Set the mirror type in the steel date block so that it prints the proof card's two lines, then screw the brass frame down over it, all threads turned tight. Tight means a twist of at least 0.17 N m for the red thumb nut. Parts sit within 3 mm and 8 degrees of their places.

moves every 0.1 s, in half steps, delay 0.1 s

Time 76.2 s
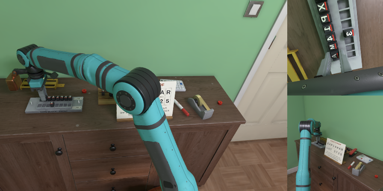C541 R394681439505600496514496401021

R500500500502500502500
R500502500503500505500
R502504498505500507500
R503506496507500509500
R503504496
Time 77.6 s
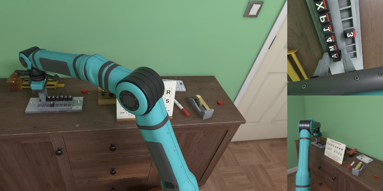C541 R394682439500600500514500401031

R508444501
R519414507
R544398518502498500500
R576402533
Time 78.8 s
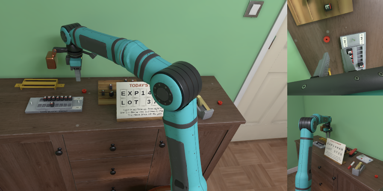C541 R437660459500600499518499402031

R639496562502496498500
R639496563500496500500
R641498562500496500500
R640498563
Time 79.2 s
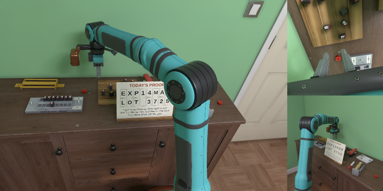C541 R460660470500600500520500402031

R640500562500496498500
R638504564
R634518562500496498500
R624538557
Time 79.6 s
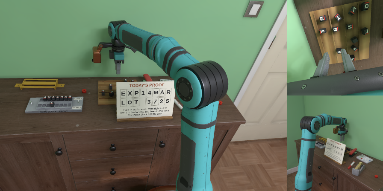C541 R484661482500600499522499403031

R603556544
R573568532502498499500
R543568518
R521556507
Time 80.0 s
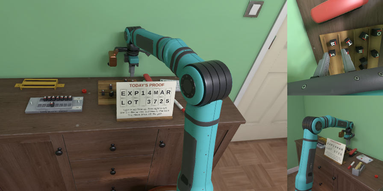C541 R500669489500600499523500403031

R510538502
R504520499500500500500
hold
hold
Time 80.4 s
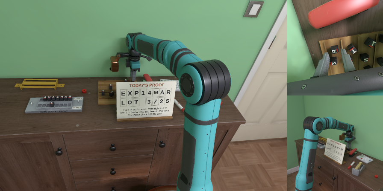C541 R502677490500600500524500403031

hold
R500506498
R500516498
R500524498
R502526499
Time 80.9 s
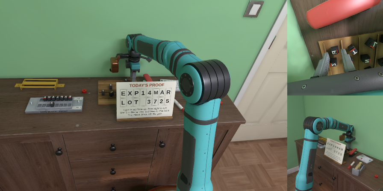C541 R502679490500600500524500403031

R502522499
R502518499
R500510498
R500504498
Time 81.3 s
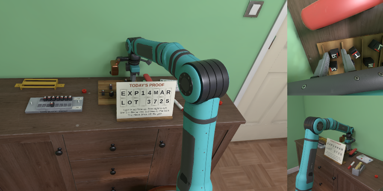C541 R502683490500600500524500403031

hold
R502498499500500500469
hold
hold
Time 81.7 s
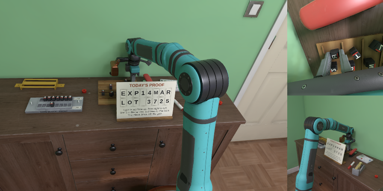C541 R502684490500600500524500403021

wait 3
R502478499
R500456498
R491418494
R477394486
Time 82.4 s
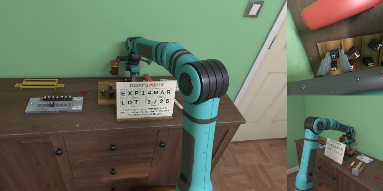C541 R502681490500600500524500403021

R445390472500502500500
R412406458
R384436445498504500500
R369460438
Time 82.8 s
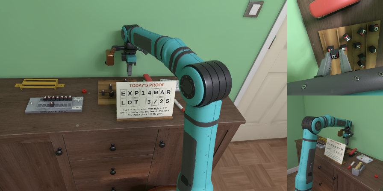C541 R494665486501600500523500403021

R364480433498504500500
R360492431
R359496432498504500500
R359498433498504500500
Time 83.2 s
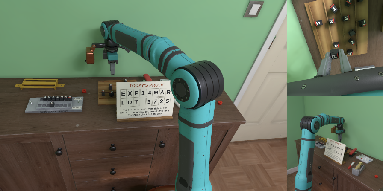C541 R474660477502600499521499402021

R359498433498504498500
R361498433
R361500432498504500500
R360498432498504500500
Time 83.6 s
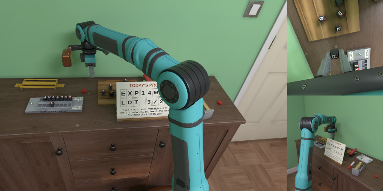C541 R447660465503600498519498402021

R360498433498504500500
R360498432498504500500
R359500433498504500500
R361504432498504500500
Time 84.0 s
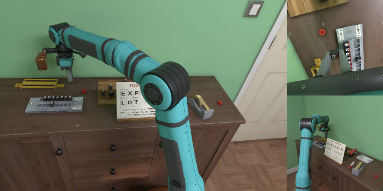C541 R422660453504600497517497401021

R366520436
R378536441500502500500
R406554453500502500500
R436562468
